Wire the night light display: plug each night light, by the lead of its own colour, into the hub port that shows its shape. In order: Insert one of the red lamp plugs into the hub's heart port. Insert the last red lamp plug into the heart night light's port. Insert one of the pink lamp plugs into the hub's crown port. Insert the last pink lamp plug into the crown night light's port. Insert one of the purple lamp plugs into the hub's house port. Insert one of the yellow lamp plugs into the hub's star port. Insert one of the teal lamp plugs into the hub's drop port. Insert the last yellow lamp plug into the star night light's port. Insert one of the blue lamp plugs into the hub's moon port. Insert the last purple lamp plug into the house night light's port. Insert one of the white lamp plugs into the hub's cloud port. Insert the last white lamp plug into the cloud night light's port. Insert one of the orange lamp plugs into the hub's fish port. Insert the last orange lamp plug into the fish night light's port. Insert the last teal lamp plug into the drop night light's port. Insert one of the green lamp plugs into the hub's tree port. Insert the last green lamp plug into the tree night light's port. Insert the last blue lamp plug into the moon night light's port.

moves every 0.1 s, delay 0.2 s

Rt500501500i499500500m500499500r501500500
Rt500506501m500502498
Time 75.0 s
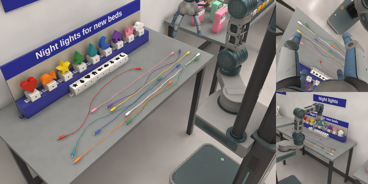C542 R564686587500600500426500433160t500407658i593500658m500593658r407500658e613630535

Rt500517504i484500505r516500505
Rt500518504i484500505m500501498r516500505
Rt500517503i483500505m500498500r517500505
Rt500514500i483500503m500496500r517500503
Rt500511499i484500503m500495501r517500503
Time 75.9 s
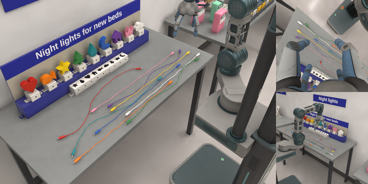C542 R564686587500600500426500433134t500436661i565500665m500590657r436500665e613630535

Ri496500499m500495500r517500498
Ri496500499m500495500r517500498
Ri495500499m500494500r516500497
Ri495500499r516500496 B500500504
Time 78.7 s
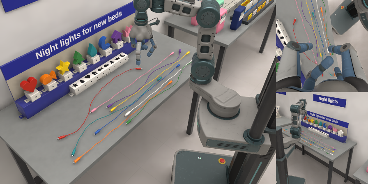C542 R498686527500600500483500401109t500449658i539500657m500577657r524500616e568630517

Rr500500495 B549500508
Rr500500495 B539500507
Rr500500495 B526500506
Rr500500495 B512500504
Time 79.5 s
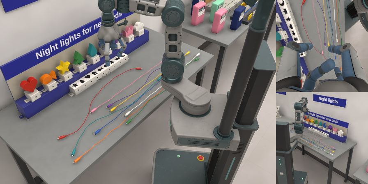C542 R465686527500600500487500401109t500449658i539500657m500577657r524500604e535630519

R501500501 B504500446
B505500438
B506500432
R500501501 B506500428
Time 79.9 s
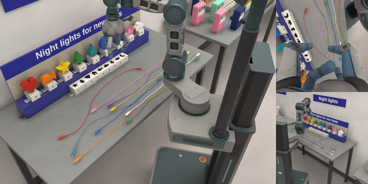C542 R470685542500600500475500403109t500449658i539500657m500577657r524500599e539630525

B506500427
B506500428
B505500432
B505500438
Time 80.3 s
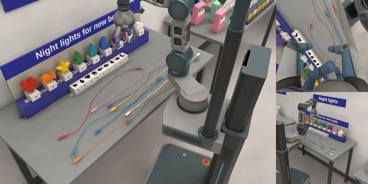C542 R483686566500600500455500411109t500449658i539500657m500577657r523500598e546630534

B504500447
B504500458
R499499499 B503500470
B501500483
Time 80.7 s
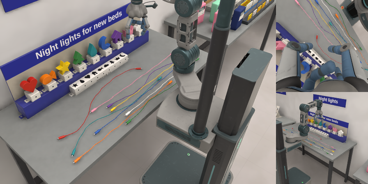C542 R498686584500600500438500421109t500449658i539500657m500577657r523500598e555630541

R499499499
hold
hold
hold
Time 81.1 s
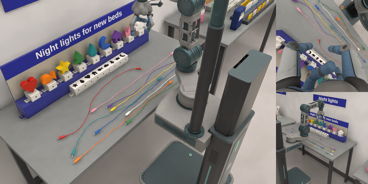C542 R504686589500600500433500425109t500449658i539500657m500577657r523500598e557630542

hold
Rt500506500i494500500m500493500
Rt500512500i494500502m500484502
Ri485500495m500486502
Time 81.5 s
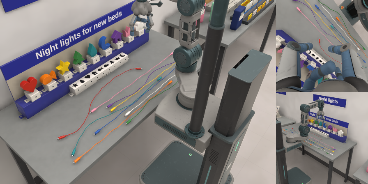C542 R503686588500600500434500425109t500449658i539500657m500577657r523500598e557630542

Ri485500495m500485501
Rt500503500i485500495m500484500
Ri486500493m500484499
Ri486500493m500484499
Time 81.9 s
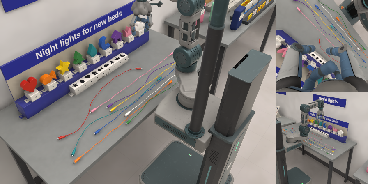C542 R503686588500600500434500425084t500460658i527500655m500563659r523500598e557630542

Ri486500493m500484498
Ri487500492m500484497
Ri488500491m500485496
Ri488500491m500485496
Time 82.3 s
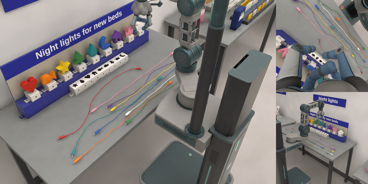C542 R503686588500600500434500425064t500461658i511500648m500544658r523500598e557630542

Ri489500491m500486495
Ri490500493m500488496
R499501502500502500500i491500493m500488496e506503516
R498505502501504500500i492500493m500490497e510508529
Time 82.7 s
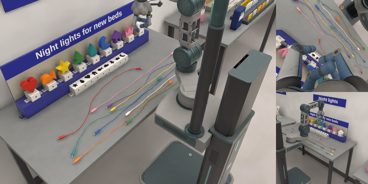C542 R503686588500600500434500425047t500461658i497500638m500527654r523500598e557630542

R500510501501508500500i492500493m500490497e507514529
R499515500502512499500i493500494m500490496
R496517500502515498500i495500496m500490496
R496518501502517498500m500490496
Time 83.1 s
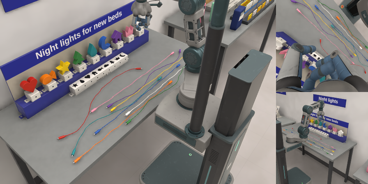C542 R503687589501600502429502430034t500461658i488500631m500515649r523500598e560633551

R496518502503518499500m500491496
R496518502503518498500m500491495
R496517503502518498500m500491495
R495517503502518497500m500491495
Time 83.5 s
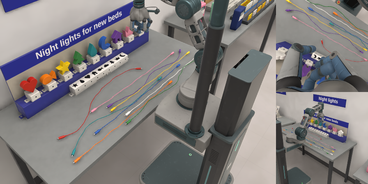C542 R501694590505600505414507449024t500461658i486500630m500504645r523500597e557642557

R496517503503518497500m500491494
R497516503503518497500m500490493
R497516503502518497500m500490493
R496517503501518497500m500490493
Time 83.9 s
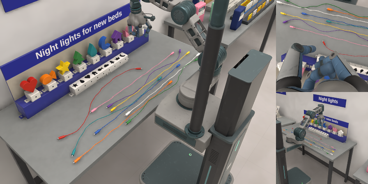C542 R500702591511599507404512475020t500461658i485500628m500500644r523500597e552650559

R496517503501518496500m500490493
R496517503502517496500m500489492
R497516504502517496500m500489491
R497516504501518496500
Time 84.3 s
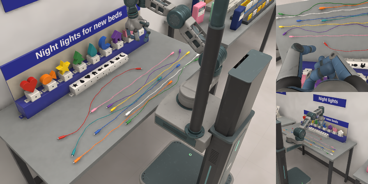C542 R498709592518598505402518502018t500461658i484500627m500498644r522500597e548656561

R497516504500518496500
R497517503500517496500
R498517503500517497500
R497517504500518497500
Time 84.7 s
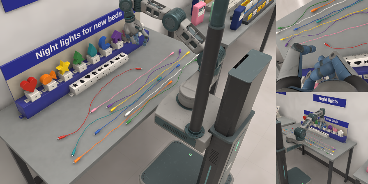C542 R497716594525597500407524528017t500461658i484500627m500497644r522500596e543661564

R498516504500518496500e491511506
R497517504499517496500
R498516503499517497500
R498516504499517497500
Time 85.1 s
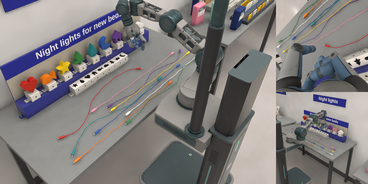C542 R496723595529595493419529551017t500461658i484500627m500497644r522500596e539665567

R498516504499518497500
R498517503498518497500e489499503
R498517503498517497500e487502501
R498516503499517497500
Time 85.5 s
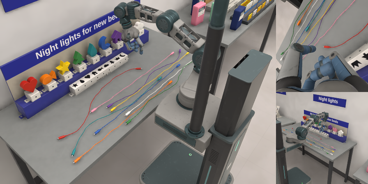C542 R496730597531593482437534570017t500461658i484500627m500497644r522500596e536665569

R499516503499517497500
R500518503498517497500
R499517503497518497500
R498517502497517497500
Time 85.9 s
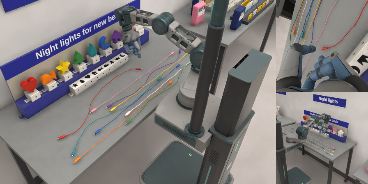C542 R495737598529591471459539582017t500461658i484500627m500497644r522500596e530671571

R499516502497516498500
R500514502498514499500
R500511502498512499500
R500509501498509499500
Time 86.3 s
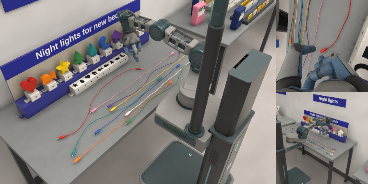C542 R494745599524589460482544588017t500461658i484500627m500497644r522500596e527683575

R500506501499506499500
R500504501499503500500
hold
R500501500500500500500
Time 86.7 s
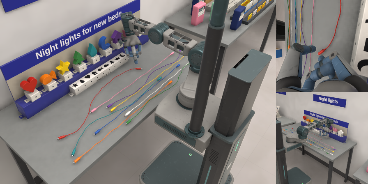C542 R494749599519587455496547588017t500461658i484500627m500497644r522500596e527688577

hold
hold
hold
hold
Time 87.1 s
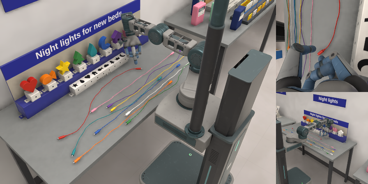C542 R494749599518587454496547588017t500461658i484500627m500497644r522500596e527689577

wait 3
R501504500
R502509499
R503516498500501500500
R503521498
R502521499
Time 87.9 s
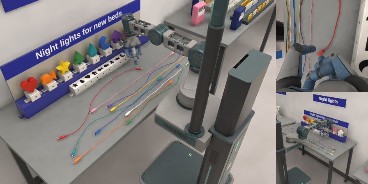C542 R495751599518587454496547588017t500461658i484500627m500497644r522500596e527690577

R501518499
R500512499
R500507500
R500503500
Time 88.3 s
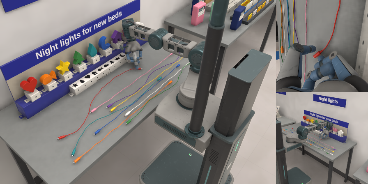C542 R495760599518587454497547588017t500461658i484500627m500497644r522500596e527697577

hold
hold
R500500500
Rt500511500
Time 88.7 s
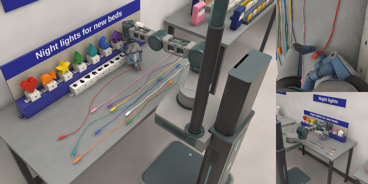C542 R495761598518587454497547588017t500461658i484500627m500497644r522500596e527699577

Rt500513501
Rt500513500
Rt500509499
Rt500511498
Rt500514497
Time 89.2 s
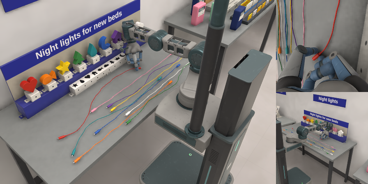C542 R495761598518587454497547588006t500472658i484500627m500497644r522500596e527699577

Rt500517496
Rt500519493
Rt500521490
Rt500519489m500489490
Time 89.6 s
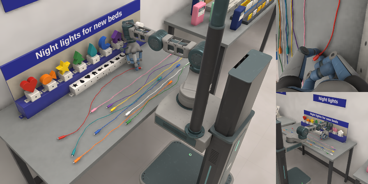C542 R495761598518587454497547588003t500476660i484500627m500498644r522500596e527699577

Rt500517491
Rt500514491
hold
R500501501t500513491
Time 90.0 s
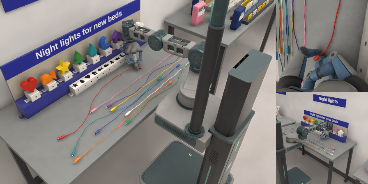C542 R495761598518587453497548588003t500478658i484500628m500499645r522500596e527699577

R500496501
R500490500501499500500t500514492
R497484497501494500500
R494481494502489500500
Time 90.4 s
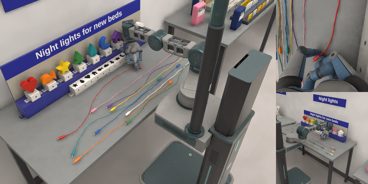C542 R495761599518587454497547588003t500477656i484500628m500499645r522500596e527698577

R490483490503485500500
R487486486504482501500
R485489484503481501500
R484492483503482501500
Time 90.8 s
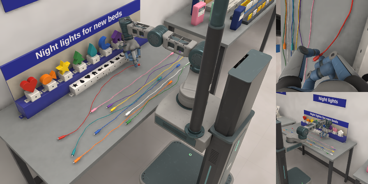C542 R493754596524588459484545588003t500477656i484500628m500499645r522500596e525689574

R484495483503482501500
R484496482503481502500
R484497482503481502500
R484497481503482502500
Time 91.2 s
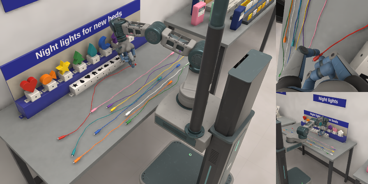C542 R487750590532590472460540582003t500477656i484500628m500499645r522500596e521681567

R484498481502482503500
R485499482502482503500
R485499482502482503500
R485499481502481503500
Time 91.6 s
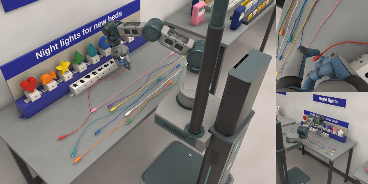C542 R480749582535592485437535569003t500477656i484500628m500499645r522500596e517673560

R485499481502481503500
R485500481502482503500
R485500481501482503500
R486500481501481503500
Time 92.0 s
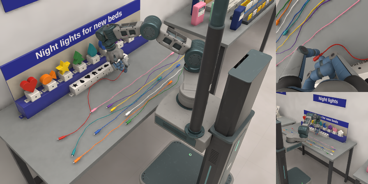C542 R473749575534594498419530550003t500477656i484500628m500499645r522500596e514666552

R486499482501481504500
R486499481501482504500
R486499482501482504500
R486500482500482503500
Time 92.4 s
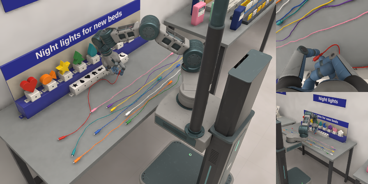C542 R466749567528596508407526525003t500477656i484500628m500499645r522500596e512662545

R486500481500482503500
R487500482500481504500
R487500482499481504500
R487500482499482503500
